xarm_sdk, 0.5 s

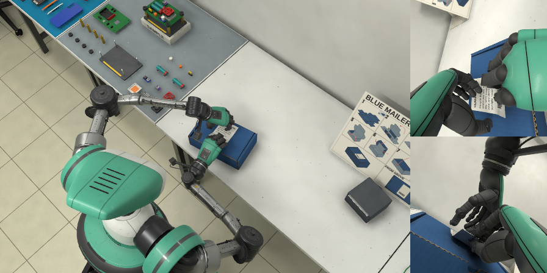R 519 80 102, 81 15 -56, 55 10 83, 0, tips 16 40 124, 26 49 125, 4 51 125, -12 46 120, -28 49 110. L 555 112 108, 8 23 -97, -69 71 11, 50, tips 15 -14 124, 21 -79 125, 4 -79 125, -12 -80 122, -27 -82 109. Base. Camera -60 -575 1699, 30 38 -87, 70 -71 -7
right.set_servo_cartesian([518.9, 80.3, 101.7, 124.2, -0.1, 100.4])
right.set_gripper_position(0)
right.move_thumb(16.4, 39.8, 123.6)
right.move_index(25.6, 49.3, 125.4)
right.move_middle(4.1, 51.0, 124.8)
right.move_ring(-11.8, 45.8, 120.5)
right.move_little(-27.6, 48.7, 109.6)
left.set_servo_cartesian([554.9, 111.6, 108.0, 173.6, 12.7, -137.2])
left.set_gripper_position(439)
left.move_thumb(15.3, -14.5, 124.5)
left.move_index(20.7, -78.8, 125.4)
left.move_middle(3.9, -79.4, 125.2)
left.move_ring(-12.2, -80.2, 121.7)
left.move_little(-27.4, -82.1, 109.4)
base.move(0.0, 0.0, 0.0)

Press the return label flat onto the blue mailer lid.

right.set_servo_cartesian([518.7, 81.9, 101.5, 124.2, -0.1, 100.5])
right.move_thumb(16.5, 56.1, 117.1)
right.move_index(20.6, 40.2, 121.6)
right.move_middle(4.0, 48.1, 123.2)
right.move_ring(-11.5, 44.4, 119.8)
right.move_little(-27.7, 48.7, 109.6)
left.set_servo_cartesian([555.4, 111.6, 86.6, 174.0, 12.8, -137.2])
left.set_gripper_position(443)
left.move_thumb(15.4, -14.2, 124.5)
left.move_index(21.2, -80.0, 125.4)
left.move_middle(3.9, -79.4, 125.3)
left.move_ring(-12.2, -80.3, 121.7)
left.move_little(-27.5, -82.3, 109.2)
base.move(-0.1, 0.0, 0.0)
